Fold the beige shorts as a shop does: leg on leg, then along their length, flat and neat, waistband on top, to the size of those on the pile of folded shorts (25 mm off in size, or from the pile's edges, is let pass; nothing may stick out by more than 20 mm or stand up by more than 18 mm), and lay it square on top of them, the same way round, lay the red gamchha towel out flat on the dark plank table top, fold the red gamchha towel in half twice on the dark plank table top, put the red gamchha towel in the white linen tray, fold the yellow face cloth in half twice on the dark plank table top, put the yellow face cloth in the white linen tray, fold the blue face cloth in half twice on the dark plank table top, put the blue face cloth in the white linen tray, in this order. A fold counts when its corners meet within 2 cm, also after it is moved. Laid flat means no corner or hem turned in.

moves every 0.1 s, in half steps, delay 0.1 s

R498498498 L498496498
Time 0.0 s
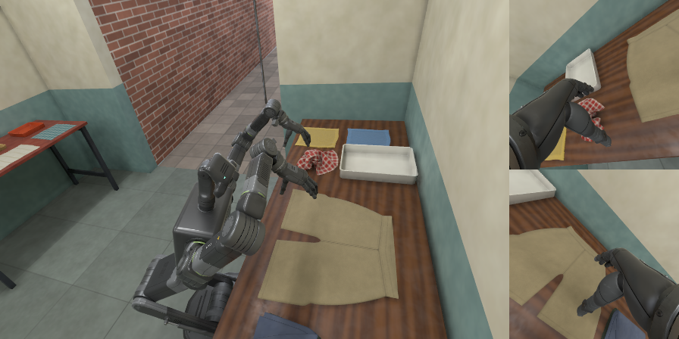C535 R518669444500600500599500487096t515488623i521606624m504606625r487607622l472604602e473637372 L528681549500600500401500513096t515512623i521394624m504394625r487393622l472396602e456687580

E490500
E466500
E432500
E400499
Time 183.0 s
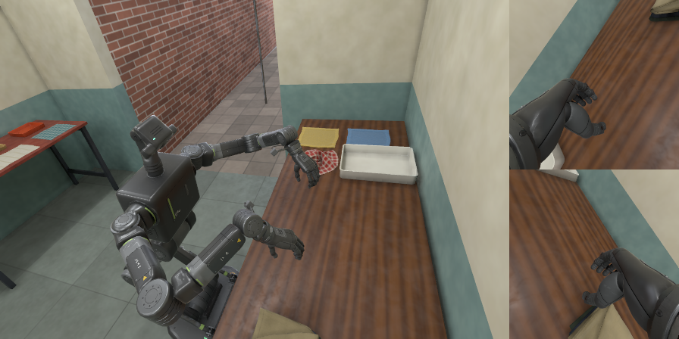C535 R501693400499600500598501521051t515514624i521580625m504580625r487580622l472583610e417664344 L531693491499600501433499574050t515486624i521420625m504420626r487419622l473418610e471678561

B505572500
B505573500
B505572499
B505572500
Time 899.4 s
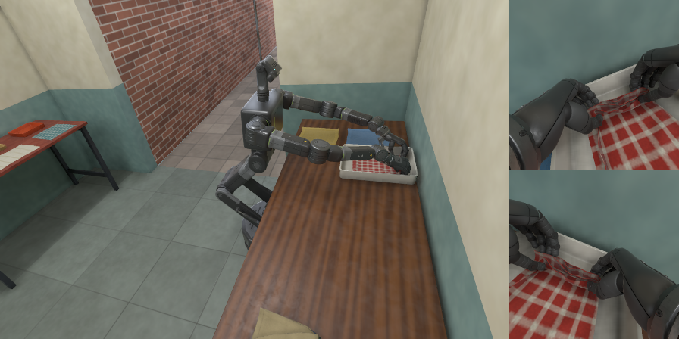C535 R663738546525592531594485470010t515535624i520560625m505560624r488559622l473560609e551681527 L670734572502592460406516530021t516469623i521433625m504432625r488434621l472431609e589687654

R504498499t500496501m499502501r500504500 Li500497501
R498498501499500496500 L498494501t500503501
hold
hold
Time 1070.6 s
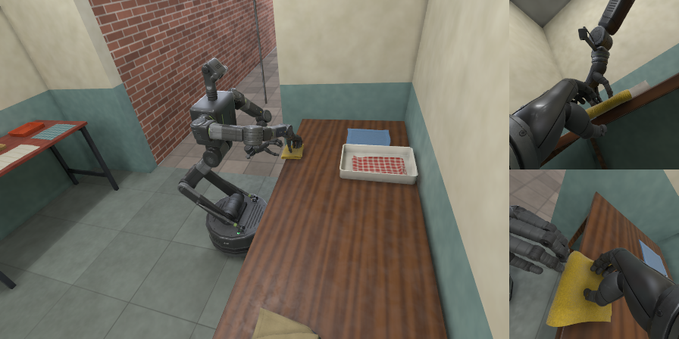C535 R529737629501600499552500585041t515520624i521576626m504576626r487576621l473577610e476661549 L507742637586534463467594510062t515492624i521415625m504414625r487414621l473411609e486721725

R502450474500506500500t500497500r500502500l500502500 L503498497
R504452453502514499500m500500499l500502500 L505498496
R504460434500522500500m501500500l500502500e469466457 L506498494l500501500
R503466413501530502500t500499500e461460450 L508498493
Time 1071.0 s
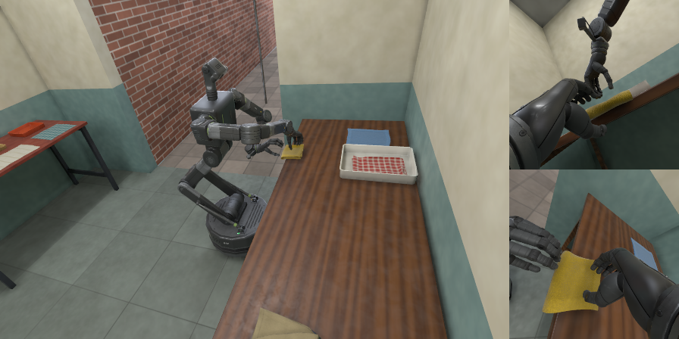C535 R530728623501600499557500582046t515516624i521578626m504578625r487578621l473580610e473656545 L508742637586534463467594510062t515492624i521415625m504414625r487414621l473412609e486721725

R503470405501534502500t500499500m500501500r500501500 L508498493
R501476399503536501500t500499500i500501500 L511498494
R499476399500538500500t500499500r500502500l500501500 L511498494m500501500r500501500
R499478406500538500500t500499500 L511500494
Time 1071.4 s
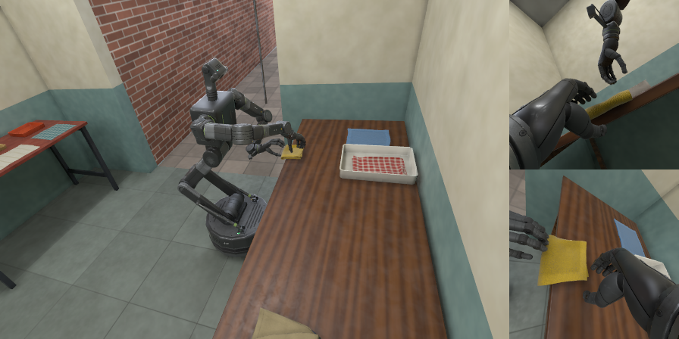C535 R531723604501600500575500566048t515516624i521578626m504579625r487579621l473580610e465650534 L510742636586534463467594510062t515492624i521415625m504414625r487414621l473412609e487721725

R499478418500536500500t500499500i500501500m500501500e457474465 L509500495i500501500m500500501
R499478425502532499500 L509498495t500499500m500501500
R499478431500530500500t500499500m500501500l500501500 L509496495
R497480434500530500500 L511498494
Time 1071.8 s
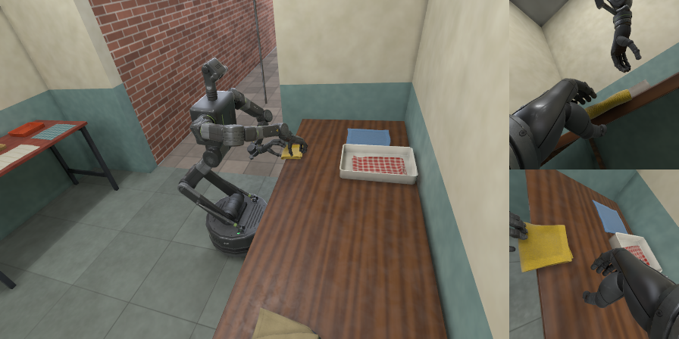C535 R531719588501600501588499547050t515515624i521579626m504579625r487580621l473581610e456646526 L512742635586534463467594510061t515491624i521416625m504415625r487415621l473412609e488720724

R496480436501532497500 L511498494l500501500
R496480436501532497500 L511498496
R495482439501532497500t500499500i500501500m500501500r500501500l500501499e466492479 L510498497r500501500
R496482441501530497500e469492483 L510498497t500499500
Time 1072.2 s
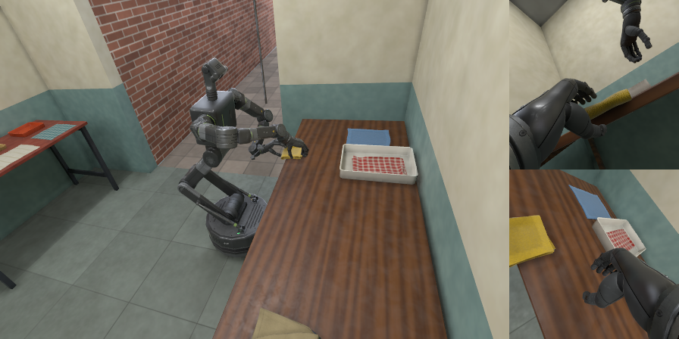C535 R531715575502600501596498527050t515514624i521579626m504580625r487580621l473582610e448645521 L515742634586534463467594510060t515491624i521416625m504416625r487415621l473413609e488720723

R494482443503532495500l500501500e467494481 L510498497i500501500m500501500r500501500l499501500
R495482445503532495500e469498483 L511496496t500496500i499503500
R494486447503532495500t500499500i500501500e472502484 L511498496t500499500i500501500
R492486450501530496500e475500487 L511498496
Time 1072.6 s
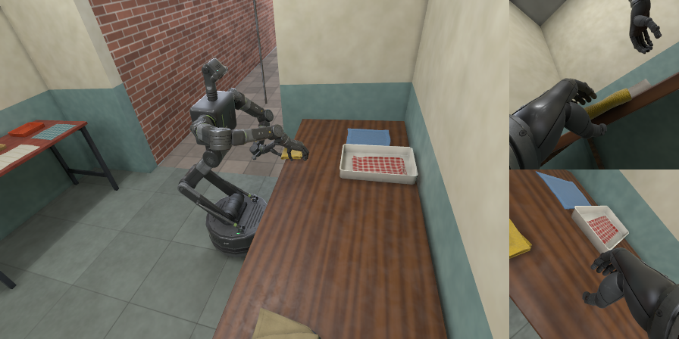C535 R530712563505600502600494505052t515514624i521580626m504581625r487581621l472583609e442644517 L517742633586534463467594510056t515489624i521418625m504417625r487416621l472414609e489720723

R492488454501530496500 L510498497r500501500
R494490462501526496500 L510498497
R495492472501520497500 L506496498
R496496487501512497500 L504498499
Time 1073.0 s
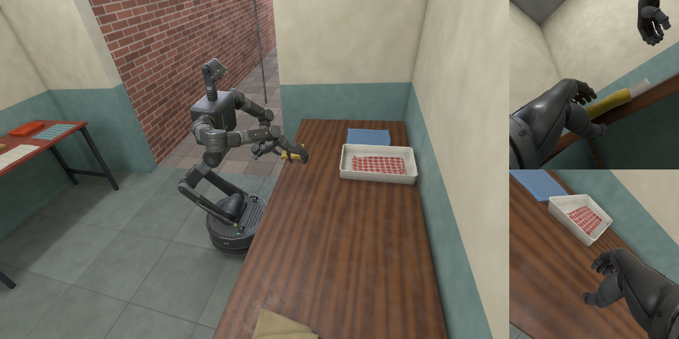C535 R529710555509600502599491486053t515513624i521581626m504581625r487581621l472583609e437644515 L519742632586534463467594510057t515489624i521417625m504417625r487416621l472415609e490719723

hold
R498498501500500500500
hold
hold
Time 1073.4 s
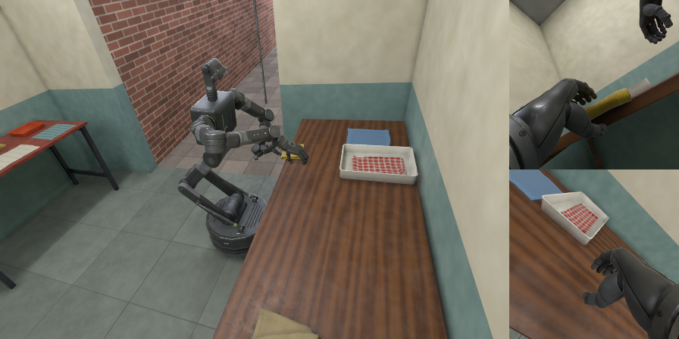C535 R529710553510599502598491483053t515513624i521581626m504581625r487581621l472583609e436645514 L520742632586534463467594510057t515489624i521417625m504417625r487417621l472415609e490719722

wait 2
Lt500498500i500502500m500502500r500502500l500502500
Lt500496500i500503500m500501500
L497498503t500499500i500502500m500501500
Lt500497500i500502500m500501500r500503500l500503500
L497500503t501487499i499507500m500504500r500506500l500506500
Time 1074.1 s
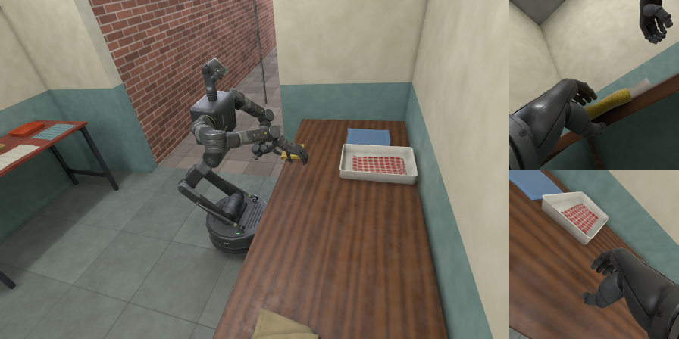C535 R529710553510600502598491483053t515513624i521581626m504581625r487581621l472583609e436644514 L520742632586534463467594510053t515487624i521419625m504418625r487418622l472417609e490719722

L496500501t500496500i500504500r500504500l500504500
L496500501t500496500i500505500m500505500r500505500l500505500
L496500501t499499500i500504500m500505500r500505500l500504500
Lm500505500
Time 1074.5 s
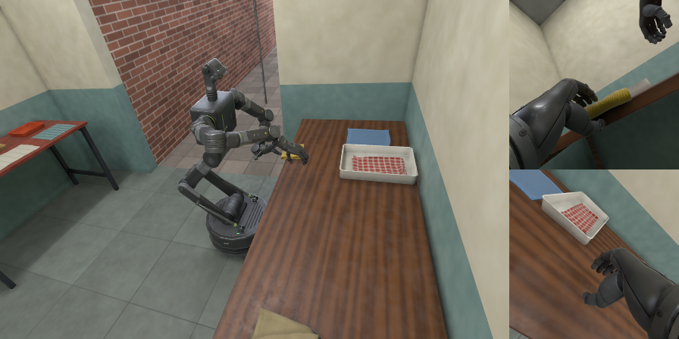C535 R529710553510600502598491483053t515513624i521581626m504581625r487581621l472583609e436644514 L519742632586534463467594510040t515480624i521426625m504423625r487425622l472423609e490719723

Lt500499500i500501500m500501500r500503500l500503500
Lt501492499i500504500m500501500r500504500l500504500
Lt500499500i500501500m500501500r500499500l501500500
Lt500497500i500502500m500502500r500503500l500503500
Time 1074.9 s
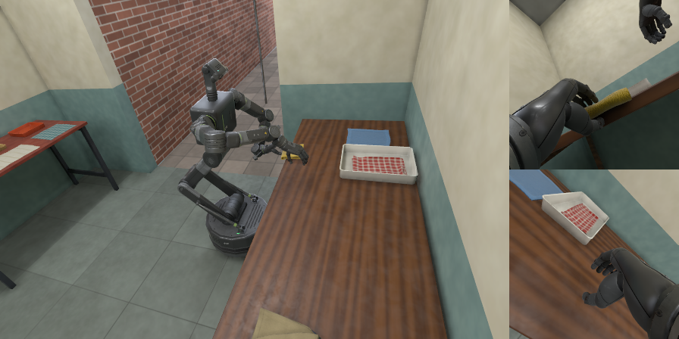C535 R529710553510600502598491483053t515513624i521581626m504581625r487581621l472583609e436644514 L519743632586534463467594510032t515475624i521430625m504426625r487430622l472428609e490720723

L499498503t499501500i500501500r500501500l500501500
L497498503t500497500i500504500m500505500r500504500l500504500
Lt500497500i500504500r500504500l500503500
L496500501i500505500m500505500r500505500l500505500
L496500501t500497500i500505500m500505500r500505500l500505500
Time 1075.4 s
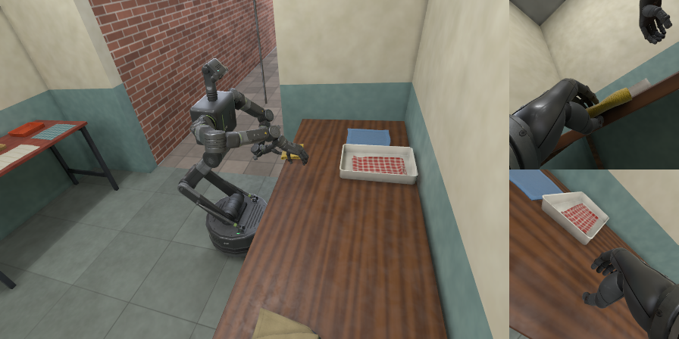C535 R529710553510600502598491483053t515513624i521581626m504581625r487581621l472583609e436644514 L519743632586534463467594510025t515473624i521434625m504432625r487433622l473431609e490720723

L496500501t500497500i500505500m500505500r500505500l500505500
L497500503t500497500i500505500m500505500r500505500l500505500
L497500503t500497500i500506500m500505500r500506500l500505500
L497500503t500497500i500506500m500505500r500505500l500505500
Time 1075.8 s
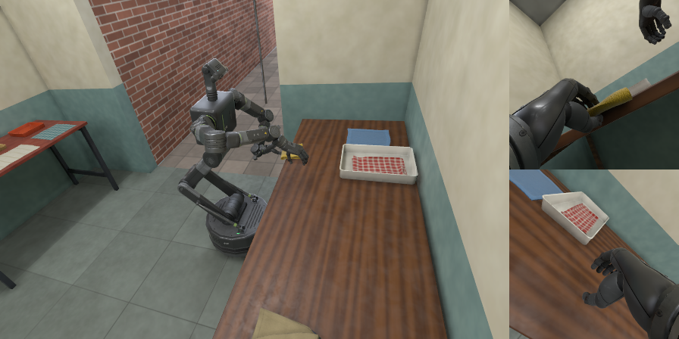C535 R529710553510600502598491483053t515513624i521581626m504581625r487581621l472583609e436644514 L518743632586534463467594510017t515470624i521438626m504437625r487439622l473438609e489720723

L497500503t500496500i500507499m500506499r500506499l500505500
Lt499496500i500509499m500506499r500507499l500505500
L496502501t499495500i500509499m500506499l500505500
Lt500494500i500504499m500506500r501506499l500505500e503496497
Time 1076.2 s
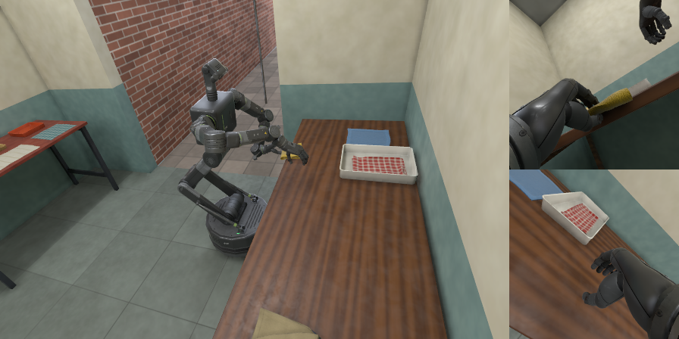C535 R529710553510600502598491483053t515513624i521581626m504581625r487581621l472583609e436644514 L518743633587534463468594510012t515469625i521442627m504441626r487444622l473444609e489720723

Lt500498499m500507499r501507499l500505500
Lm500508499l500505500
L501504502t501483495i499514496m501506497r501504498l500503500
Lt502469489i498520493m501508495r501506497
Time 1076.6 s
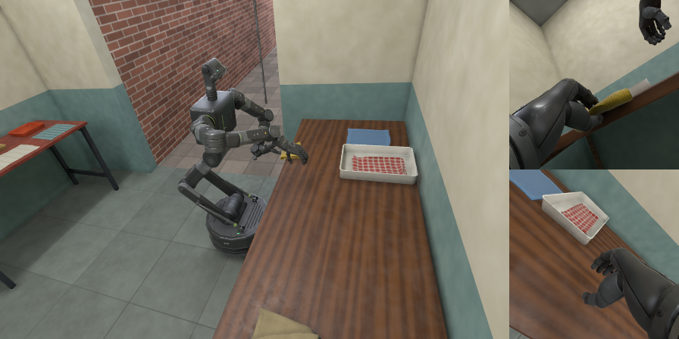C535 R529710553510600502598491483053t515513624i521581626m504581625r487581621l472583609e436644514 L518743633587533463468594510011t515470625i522443627m503444627r487447623l472450610e490719722

Lt504461482i497525489m501511493r501507497
Lr501505497
Lr501505498
Lm501513494
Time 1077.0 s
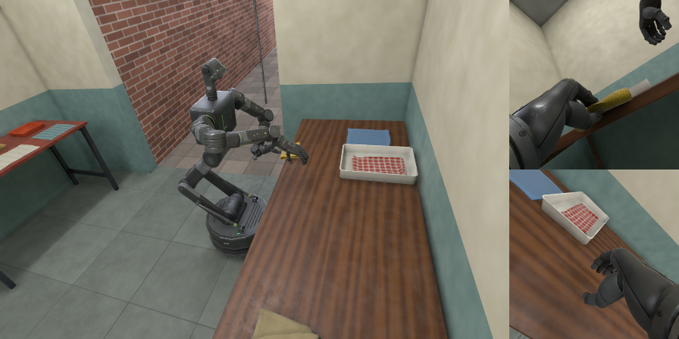C535 R529710553510600502598491483053t515513624i521581626m504581625r487581621l472583609e436644514 L518742633587533463468594510005t516463624i523444627m504443626r488448622l473451610e490719722

hold
hold
Lt504465483i496525489
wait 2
L502490499501502504500i496526489
L506474498502504506500
L511454496502504508500m501514493
L515438493503504510500t504464482
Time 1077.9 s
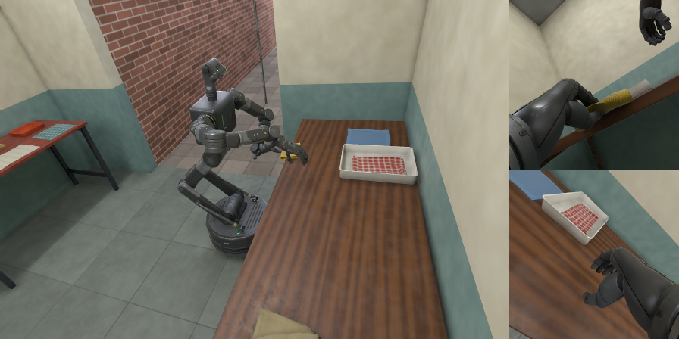C535 R529710553510600502598491483053t515513624i521581626m504581625r487581621l472583609e436644514 L518741632586535462467594511004t516463624i522444627m504443627r488449622l473451610e490718724

L517428488504504511500i497526488r500504498e527464512
L520426485504504513500e529462505
L524430482504502513500e529464499
L527434479505502515500e528468495
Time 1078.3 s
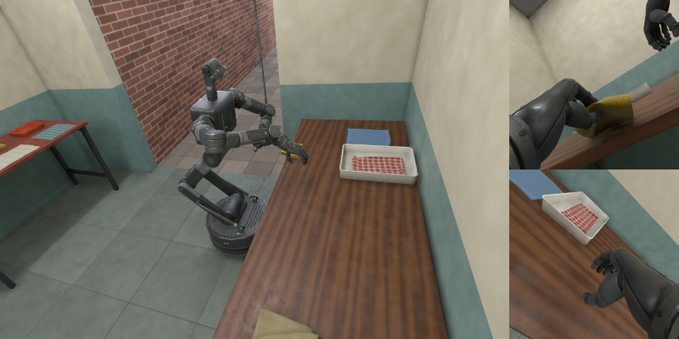C535 R529710553510600502598491483053t515513624i521581626m504581625r487581621l472583609e436644514 L521728630582543461460590515004t515463624i521444627m504444626r487451621l473451610e495712726

L530440476507502515500e530470488
L534446474506500513500m501513494e531470484
L536448469506500511500
L541450466506500511500
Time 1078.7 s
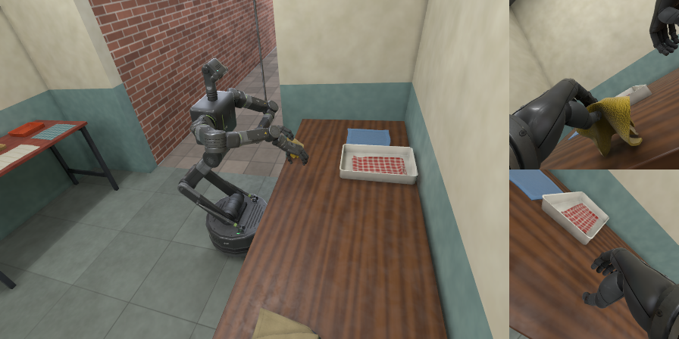C535 R529710553509600502598491483053t515513624i521581626m504581625r487581621l472583609e436644514 L527717625577552463451585519004t515463624i521444627m504444626r487451621l473451610e501705724

L545456462506500513500
L549460463506500513500
L550462461506500511500e531466467
L553466462505502509500e529464465
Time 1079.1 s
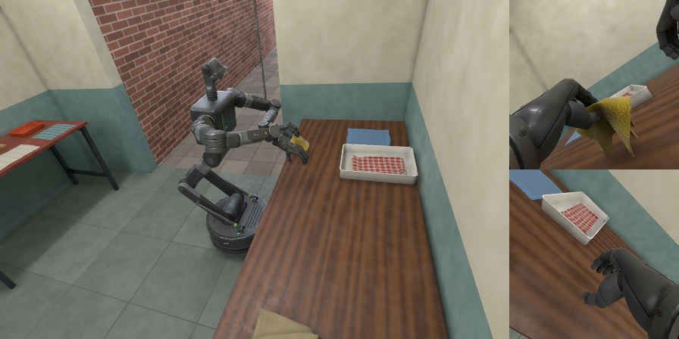C535 R529710553510600502598491483053t515513624i521581626m504581625r487581621l472583609e436644514 L536709618572560465444580523004t515464624i521444627m504444626r487452620l473451610e506700718

L553472462505502509500e525468467
L553478464505500509500e519474469
R499496503 L553480464503500510500e517476467
L556482465502500508500e517476467
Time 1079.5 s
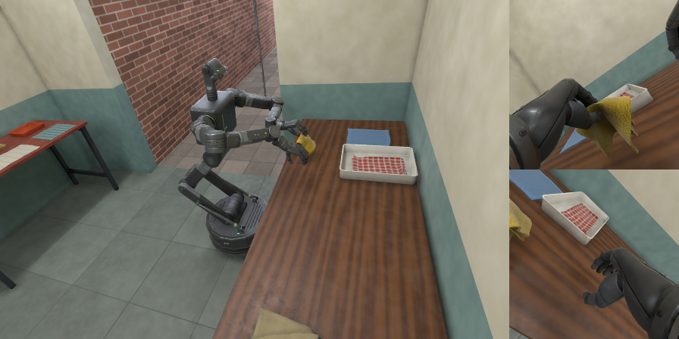C535 R529710553510600502598491483053t515513624i521581626m504581625r487581621l472583609e436644514 L547704610568566467440575526004t515464625i521444627m504444626r487452620l473451610e511694712

L556486465502502508500
L558486465504502507500
L559486466502502506500
L557490469502502506500
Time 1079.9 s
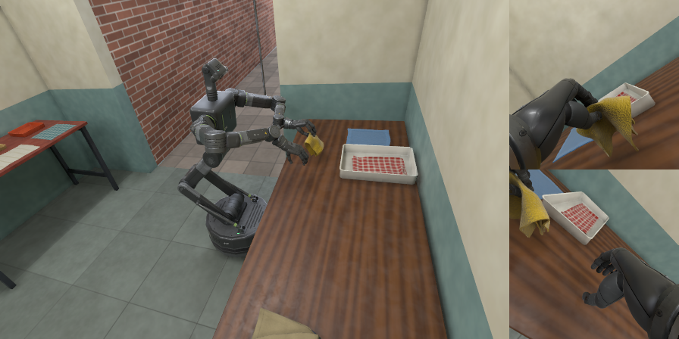C535 R529710553510600502598491483053t515513624i521581626m504581625r487581621l472583609e436644514 L558702603564570468436571528004t515464625i521445627m504445626r488452620l473451610e514690705

L548494474e507482470
L536494480501500502500
L520496489
hold
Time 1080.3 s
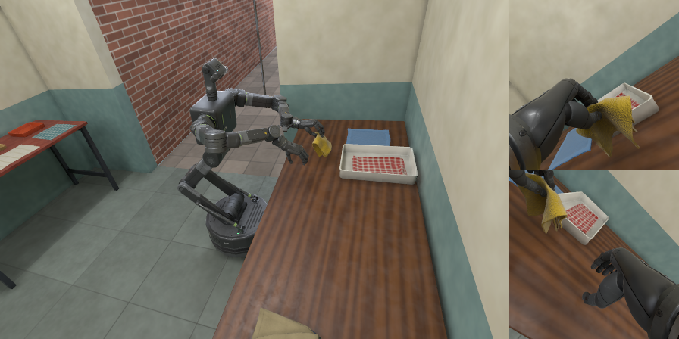C535 R529710553510600502598491483053t515513624i521581626m504581625r487581621l472583609e436644514 L568701597561572468434569529004t515464625i521445627m504445626r488452620l473451610e516686699

hold
hold
hold
hold
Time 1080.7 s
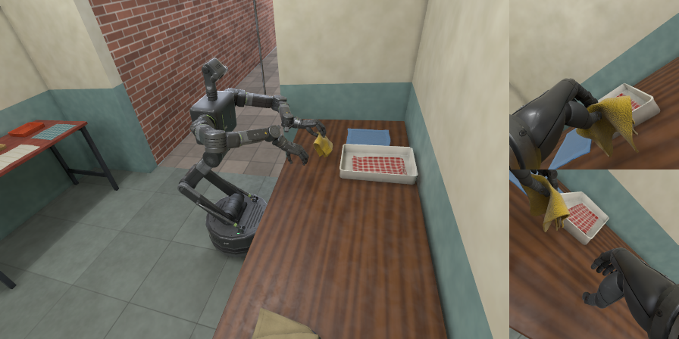C535 R529710553510600502598491483053t515513624i521581626m504581625r487581621l472583609e436644514 L569701596561572468434569529004t515464625i521445627m504445626r488452620l473451610e516686699

L499498504
hold
hold
hold
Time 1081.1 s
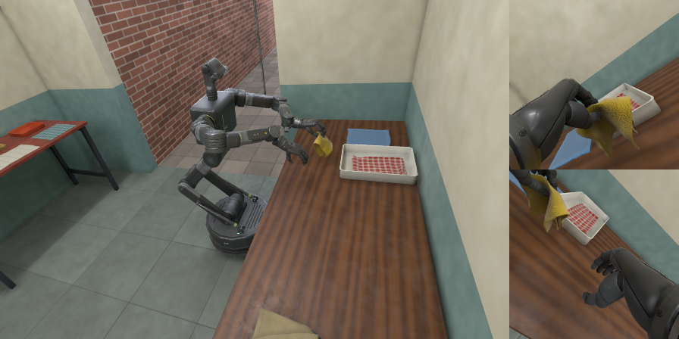C535 R529710553510600502598491483053t515513624i521581626m504581625r487581621l472583609e436644514 L569701597562572468434569529004t515464625i521445627m504445626r488452620l473451610e516686699

hold
hold
hold
L503492501502500506500
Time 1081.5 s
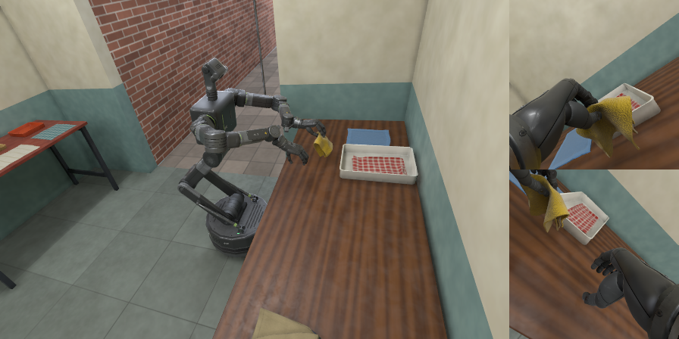C535 R529710553510600502598491483053t515513624i521581626m504581625r487581621l472583609e436644514 L569701597562572468434569529004t515464625i521445627m504445626r488452620l473451610e516686699

L510488497506500511500
L517480493508500518500
L522478491509500522500
L524476490510500524500
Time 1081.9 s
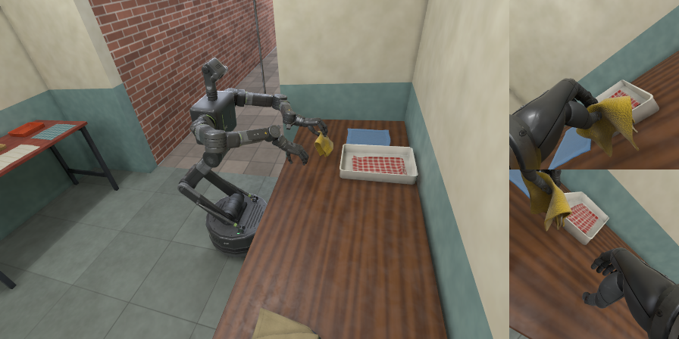C535 R529710553510600502598491483053t515513624i521581626m504581625r487581621l472583609e436644514 L572699596555578471428562532004t515464625i521445627m504445626r488452620l473451610e517683697

L525478492512500525500
L525478492512500525500
L525480492512500525500i498525489
L524484490510500526500
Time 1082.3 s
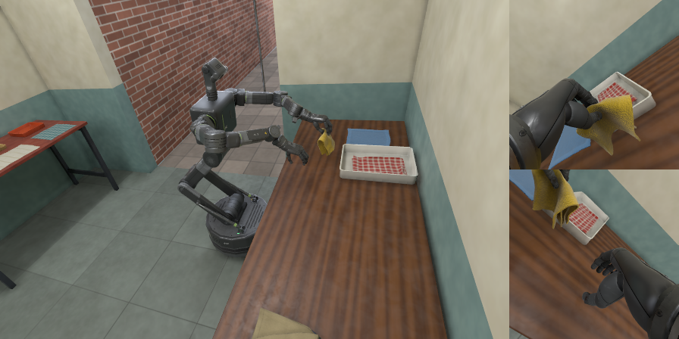C535 R529710553510600502598491483053t515513624i521581626m504581625r487581621l472583609e436644514 L576696594541589478419546536004t515464625i521445627m504445626r488452620l473451610e519675692

L525486492510500524500
L525486492510500524500m501512494
L525486492512500524500
L525490492512500525500
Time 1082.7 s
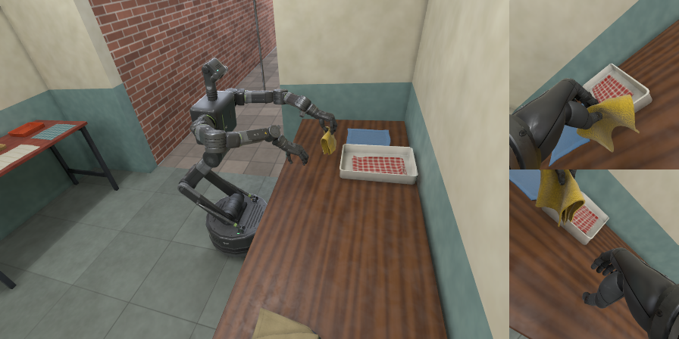C535 R529710553510600502598491483053t515513624i521581626m504581625r487581621l472583609e436644514 L581694592525596485413529539004t516465625i522446627m504445626r488452620l473451610e519669683

L523490493510498524500
L519492494509498520500
L511494496507500515500t504461481
L506496500
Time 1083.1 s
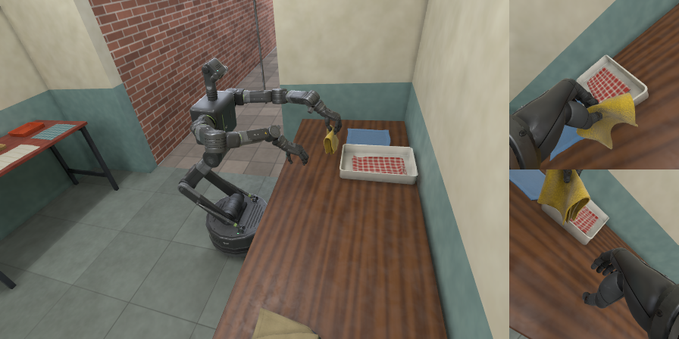C535 R529710553510600502598491483053t515513624i521581626m504581625r487581621l472583609e436644514 L585693590510599492409512540004t516465625i522446627m504446626r488452620l473451610e517663672

L501498504501500504500
hold
hold
hold
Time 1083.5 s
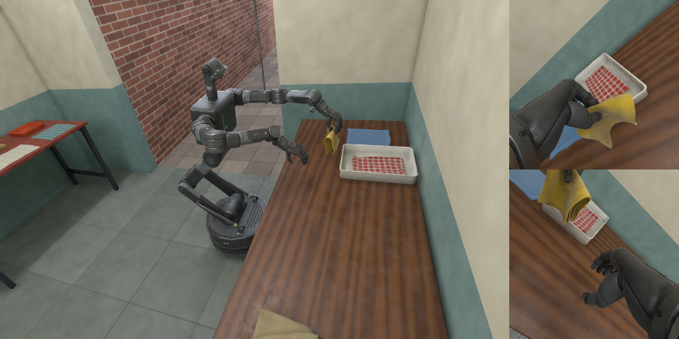C535 R529710553510600502598491483053t515513624i521581626m504581625r487581621l472583609e436644514 L585693590507599493409510541004t515465625i522447627m504446626r488452620l473451610e515662668

hold
hold
hold
hold
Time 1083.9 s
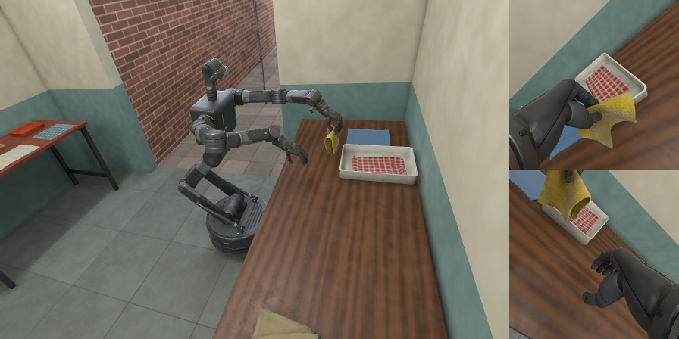C535 R529710553510600502598491483053t515513624i521581626m504581625r487581621l472583609e436644514 L585693590507599493409510541004t515465625i522446627m504446626r488452620l473451610e515662668

hold
hold
hold
hold
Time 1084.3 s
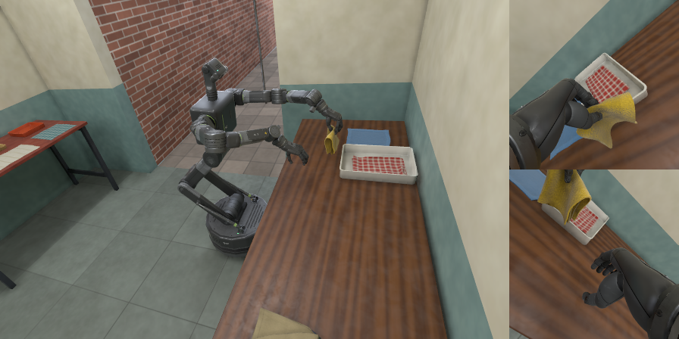C535 R529710553510600502598491483053t515513624i521581626m504581625r487581621l472583609e436644514 L585693590507599493409510540004t515466625i522446627m504446626r488452620l473451610e516662668

hold
L497496503499500496500t503467486i498520491m501510495r500501500
L497498503496500493500t502472489i498517493m501508496
L497500505494500487500t502476491i499515494m500507497r501500500e508508531
L496502506493500483500t502479493i500514495
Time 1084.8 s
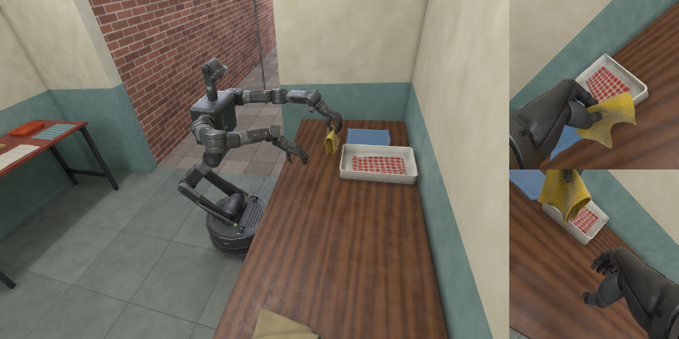C535 R529710553510600502598491483053t515513624i521581626m504581625r487581621l472583609e436644514 L585693590510599492409512540005t515466625i520446627m504445626r487452621l473451610e516662670

L495500504492500482500t501481494i499513495m500506497
L495500504490500482500t501482494r500499500
L495500504489500480500t500483495i497512496m501506498
L495502504492500482500t500484495
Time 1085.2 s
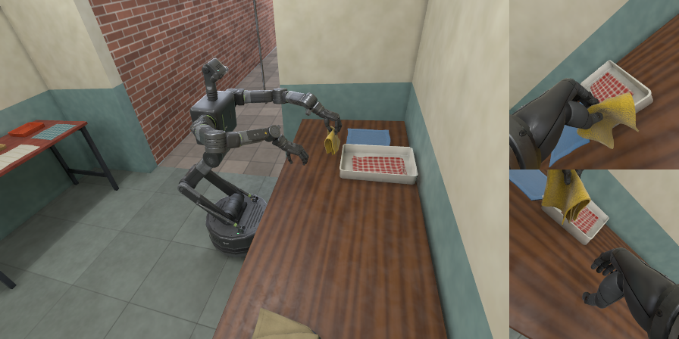C535 R529710553510600502598491483053t515513624i521581626m504581625r487581621l472583609e436644514 L585693590521597487411525539005t516466625i523446627m503445626r488451621l473451610e518665677

L495502504493500485500i498512496r500499500
L497500503494500489500t501484495m501505497
L499500503496500493500
L499498503499500496500
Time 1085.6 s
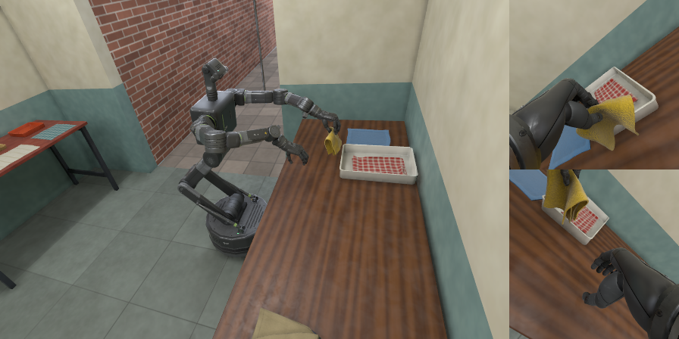C535 R529710553510600502598491483053t515513624i521581626m504581625r487581621l472583609e436644514 L585694590531593482415536538006t515467626i521446627m504445627r488449621l473451610e519668681

Lt501485496
hold
hold
Li499510497
